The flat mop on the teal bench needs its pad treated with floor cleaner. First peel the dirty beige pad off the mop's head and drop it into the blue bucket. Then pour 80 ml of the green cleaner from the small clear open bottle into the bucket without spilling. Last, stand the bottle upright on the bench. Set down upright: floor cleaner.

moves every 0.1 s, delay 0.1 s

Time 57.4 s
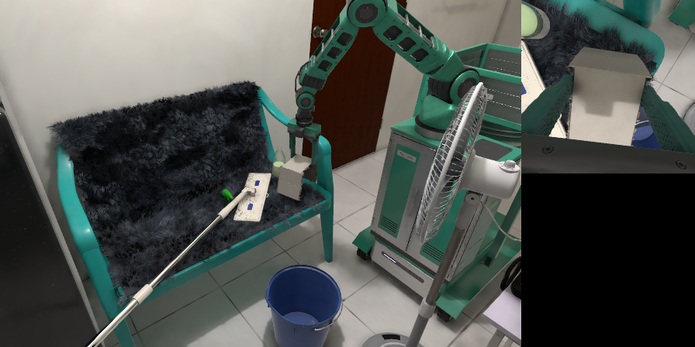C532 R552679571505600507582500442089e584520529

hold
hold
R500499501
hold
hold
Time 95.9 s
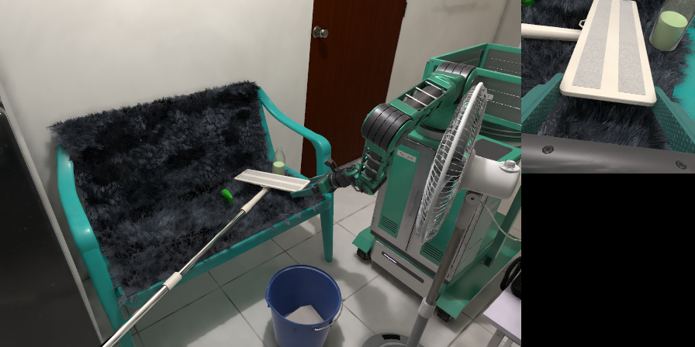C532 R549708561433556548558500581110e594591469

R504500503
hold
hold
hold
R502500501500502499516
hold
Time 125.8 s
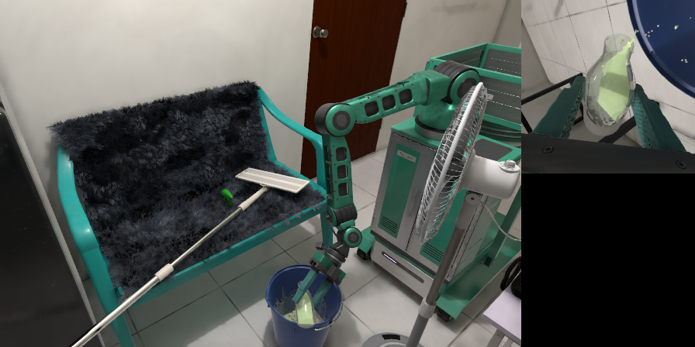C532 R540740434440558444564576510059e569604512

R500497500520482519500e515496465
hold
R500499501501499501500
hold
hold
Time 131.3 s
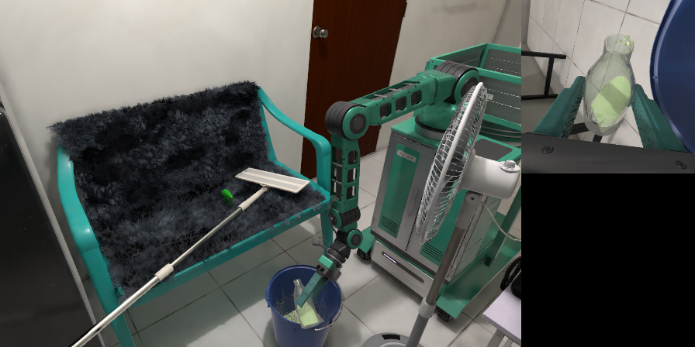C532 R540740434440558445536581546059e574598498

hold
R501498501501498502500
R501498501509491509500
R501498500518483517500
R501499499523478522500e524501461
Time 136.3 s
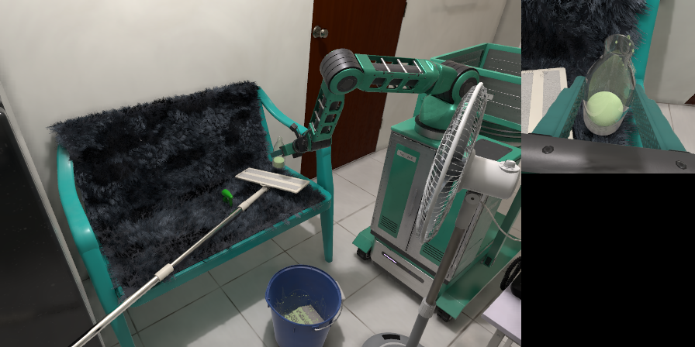C532 R527693612454557568583500556059e569565514

hold
R501499500
hold
hold
hold
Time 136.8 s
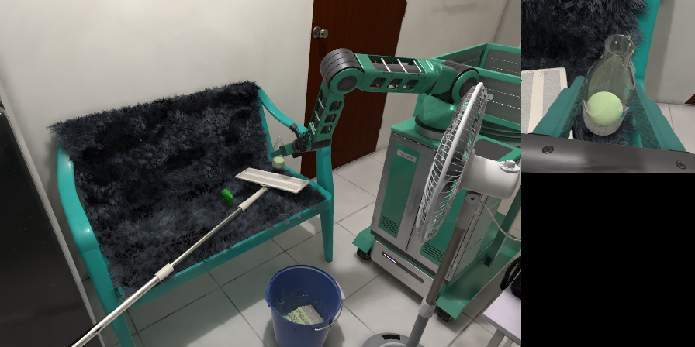C532 R526693612454557568583500556059e569565514

hold
hold
hold
hold
hold
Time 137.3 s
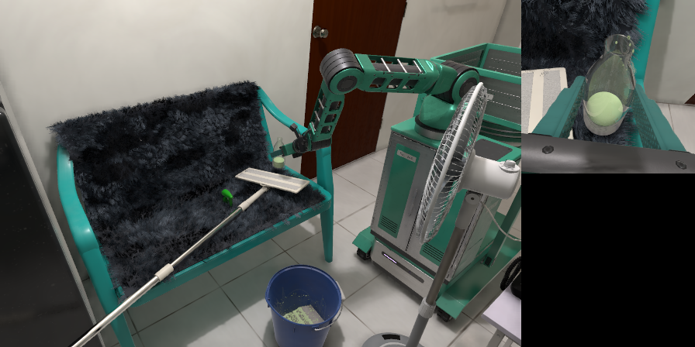C532 R526693612454557568583500556059e569565514

hold
hold
hold
hold
hold
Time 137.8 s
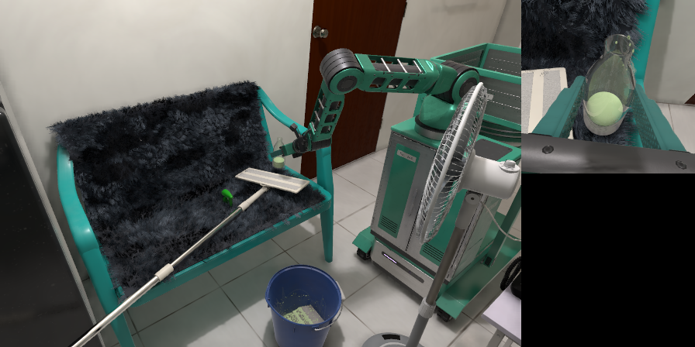C532 R526693612454557568583500556059e569565514

hold
hold
hold
hold
hold
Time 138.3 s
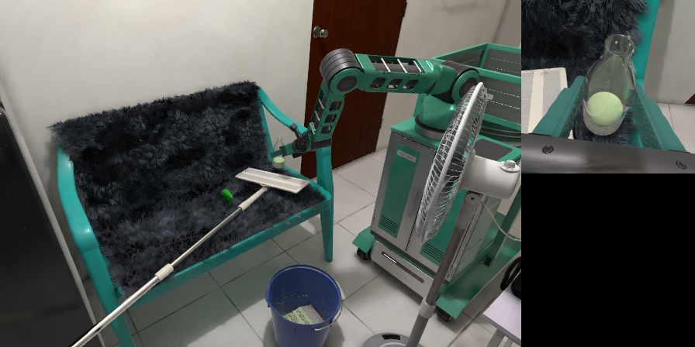C532 R526693612454557568583500556059e569565514

hold
hold
hold
hold
hold
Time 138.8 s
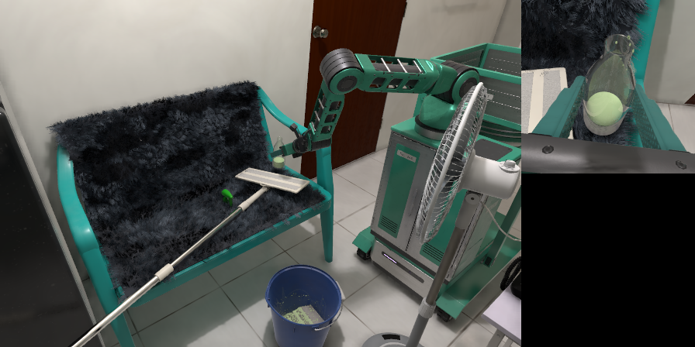C532 R526693612454557568583500556059e569565514

hold
hold
hold
hold
hold
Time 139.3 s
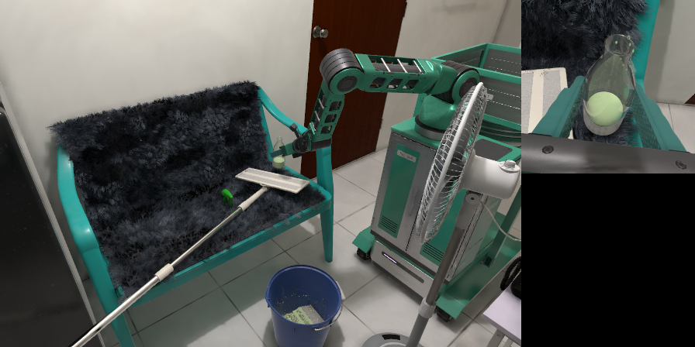C532 R526693612454557568583500556059e569565514

hold
hold
hold
hold
hold
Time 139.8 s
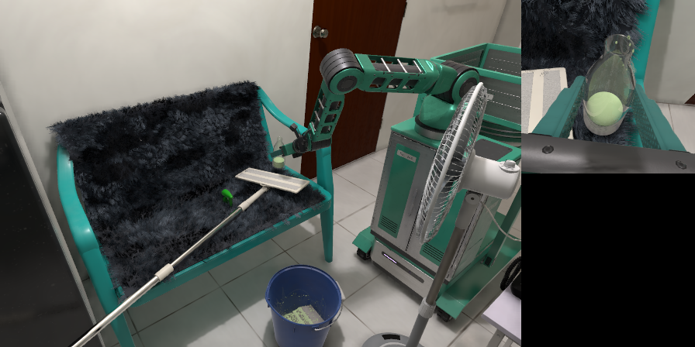C532 R526693612454557568583500556059e569565514

hold
hold
hold
hold
hold
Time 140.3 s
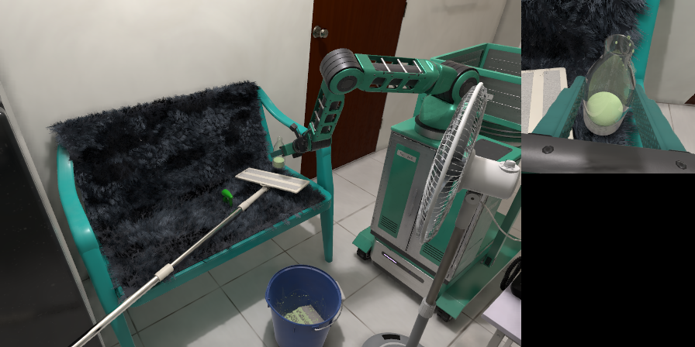C532 R526693612454557568583500556059e569565514

hold
hold
hold
hold
hold
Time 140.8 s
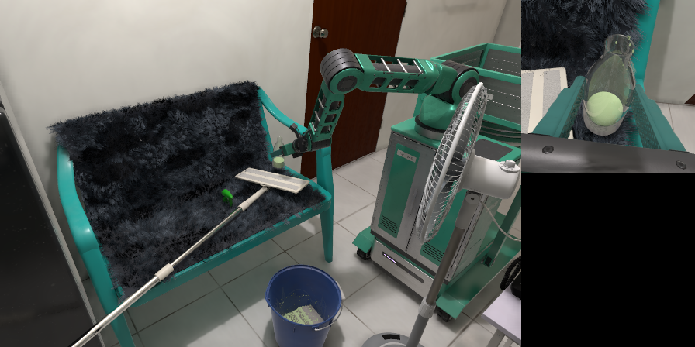C532 R526693612454557568583500556059e569565514

hold
hold
hold
hold
hold
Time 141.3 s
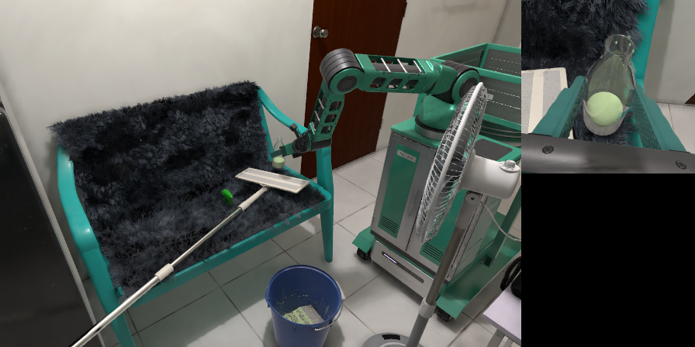C532 R526693612454557568583500556059e569565514

hold
hold
hold
hold
hold
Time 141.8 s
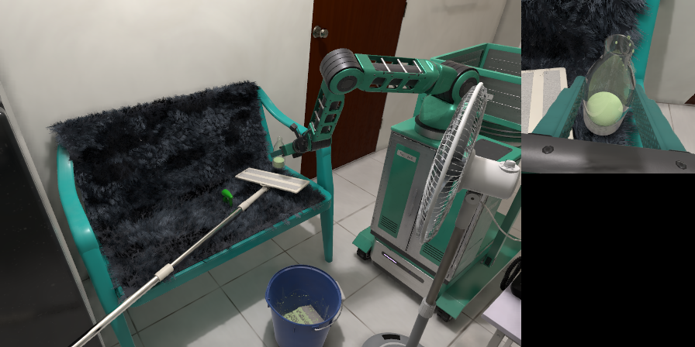C532 R526693612454557568583500556059e569565514

hold
hold
hold
hold
hold
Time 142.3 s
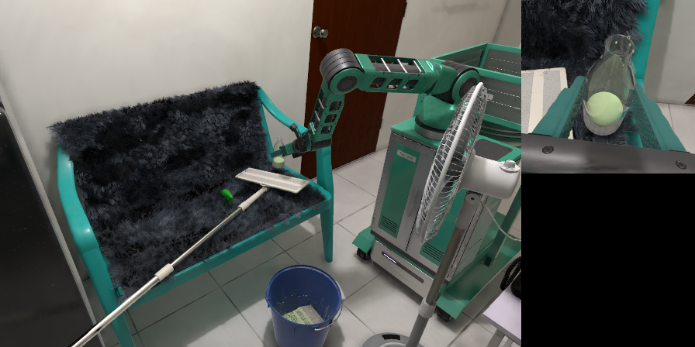C532 R526693612454557568583500556059e569565514

hold
hold
hold
hold
hold
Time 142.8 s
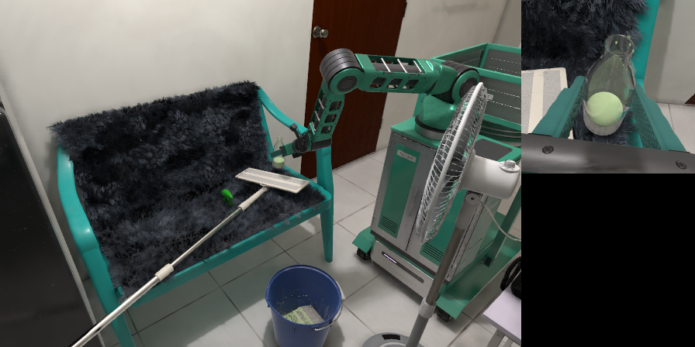C532 R526693612454557568583500556059e569565514

hold
hold
hold
hold
hold
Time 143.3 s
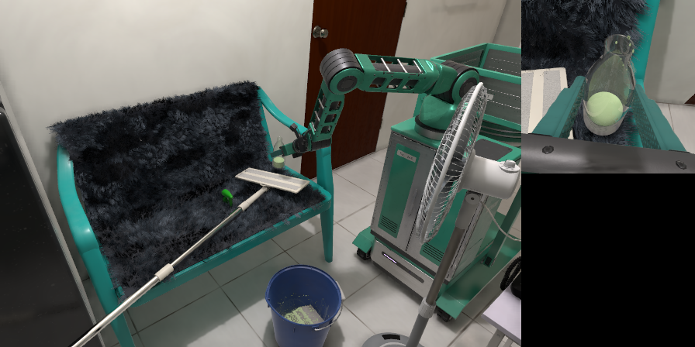C532 R526693612454557568583500556059e569565514

hold
hold
hold
hold
hold
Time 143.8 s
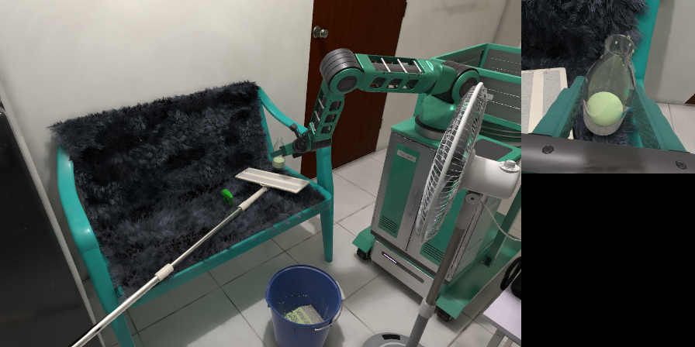C532 R526693612454557568583500556059e569565514

hold
hold
hold
hold
hold
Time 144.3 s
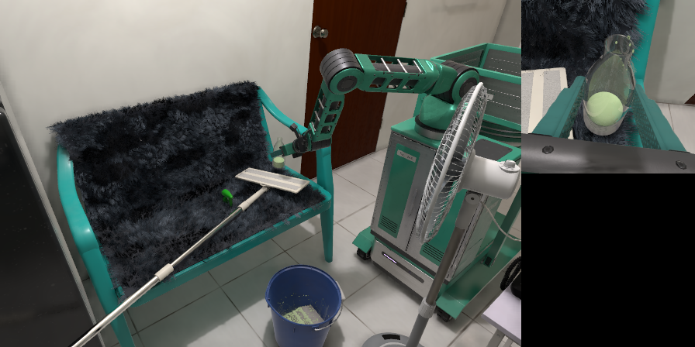C532 R526693612454557568583500556059e569565514

hold
hold
hold
hold
hold
